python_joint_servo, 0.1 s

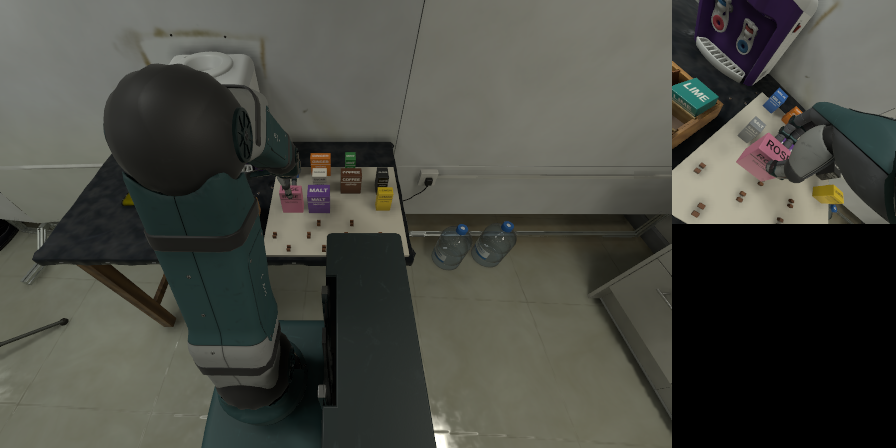R joints 91 10 127 6 -1, 69 -478 956, -1 0 -100, 0 -100 0, 27, tips 15 24 124, 24 65 125, 7 65 125. Torso joints 588. Base. Head -90 52. Camera -60 98 1533, 0 -61 -79, -100 0 0
arm.servo_j([1.583, 0.174, 2.221, 0.098, -0.013])
arm.gripper.move(0.027)
arm.move_thumb(0.015, 0.024, 0.124)
arm.move_index(0.024, 0.065, 0.125)
arm.move_middle(0.007, 0.065, 0.125)
torso.move(0.588)
base.move(0.000, 0.000, 0.000)
head.move(-1.570, 0.909)

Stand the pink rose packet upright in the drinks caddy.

arm.servo_j([1.586, 0.173, 2.221, 0.099, -0.014])
arm.gripper.move(0.012)
arm.move_thumb(0.016, 0.032, 0.123)
arm.move_index(0.023, 0.061, 0.124)
arm.move_middle(0.006, 0.061, 0.124)
base.move(0.057, 0.000, -0.001)
head.move(-1.567, 0.909)
